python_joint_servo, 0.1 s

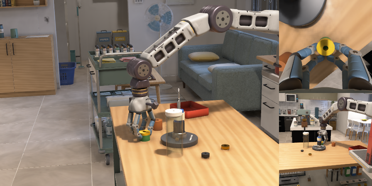R joints -18 76 46 0 58 -21, 927 240 24, 0 0 -100, 77 64 0, 34, tips 18 -24 147, 18 25 147, -18 11 143, -18 -11 143. Torso joints 536. Camera 1114 1885 572, -11 -97 -23, -99 12 -3
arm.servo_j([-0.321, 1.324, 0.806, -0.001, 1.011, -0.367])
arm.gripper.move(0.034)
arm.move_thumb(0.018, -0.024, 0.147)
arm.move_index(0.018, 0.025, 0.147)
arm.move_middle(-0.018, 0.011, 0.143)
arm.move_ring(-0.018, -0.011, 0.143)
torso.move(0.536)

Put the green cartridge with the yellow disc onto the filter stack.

arm.servo_j([-0.321, 1.313, 0.812, -0.001, 1.015, -0.368])
arm.gripper.move(0.019)
arm.move_thumb(0.018, -0.013, 0.144)
arm.move_index(0.018, 0.010, 0.142)
arm.move_middle(-0.018, 0.010, 0.142)
arm.move_ring(-0.018, -0.010, 0.143)
